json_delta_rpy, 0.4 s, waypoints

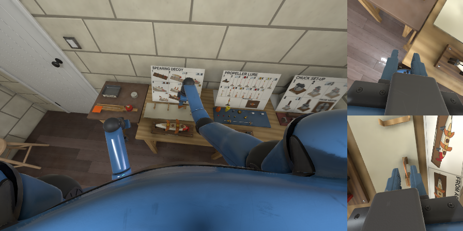R 629 -146 92, 4 17 -98, 97 -23 0, 22. L 456 254 157, 42 4 -91, 10 -99 0, 28. Camera 95 -10 863, 48 -7 -87, -15 -99 0

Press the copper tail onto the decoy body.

{"right": {"position": {"x": 0.3, "y": 0.1, "z": -33.2}, "rotation": {"roll": 0.0, "pitch": 0.0, "yaw": -0.1}}}
